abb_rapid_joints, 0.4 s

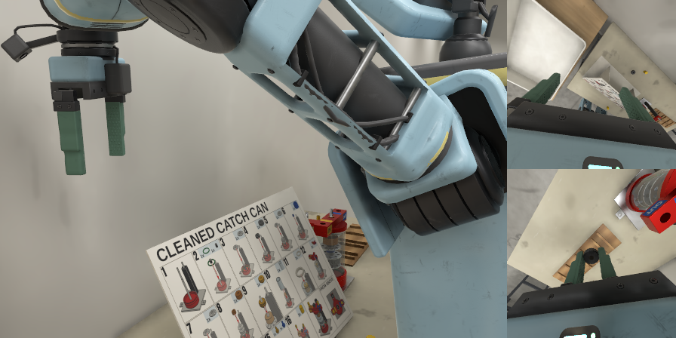R joints 105 91 -101 138 -93 88 -100, 263 -386 173, 0 -1 -100, 55 83 -1, 25. L joints -20 129 43 98 -55 93 -124, 402 356 411, 0 0 -100, 40 -92 0, 110. Torso joints 516. Base. Camera -50 755 515, 48 -85 -21, -87 -49 -2
T_ROB_R: MoveAbsJ [105.5,91.3,-101.0,137.5,-93.2,88.0,-100.0], vmax, fine, tool0;
T_ROB_R: g_MoveTo 25.4;
T_ROB_L: MoveAbsJ [-19.6,128.9,42.8,98.1,-55.4,92.8,-124.5], vmax, fine, tool0;
T_ROB_L: g_MoveTo 110.0;
Set_torso [515.7];
Set_base [0.0,0.0,0.0];

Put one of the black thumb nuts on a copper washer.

T_ROB_R: MoveAbsJ [109.7,74.7,-99.9,140.0,-86.9,88.7,-128.0], vmax, fine, tool0;
T_ROB_R: g_MoveTo 19.5;
T_ROB_L: MoveAbsJ [-19.8,128.9,42.8,98.1,-55.4,92.8,-124.5], vmax, fine, tool0;
Set_base [-0.1,-0.1,0.0];
